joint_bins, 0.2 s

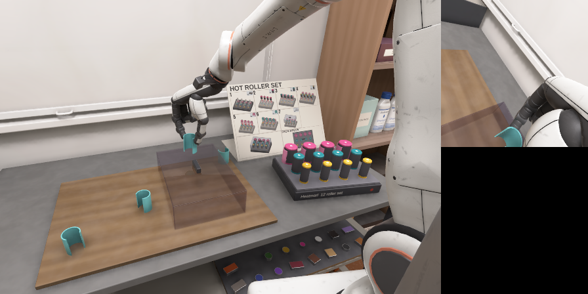R joints -19 13 107 24 34 -59, 610 273 188, 1 1 -100, 71 71 1, 20, tips 22 38 176, 22 95 178, 9 64 89, -14 60 80, -31 59 72. Torso joints 531. Base. Camera -115 283 540, 87 -12 -47, -13 -99 2

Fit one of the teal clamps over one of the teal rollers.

155 124 134 147 152 67 9 128 128 128 128 128 128 128 128 128 128 128 128 128 128 128 128 128 128 128
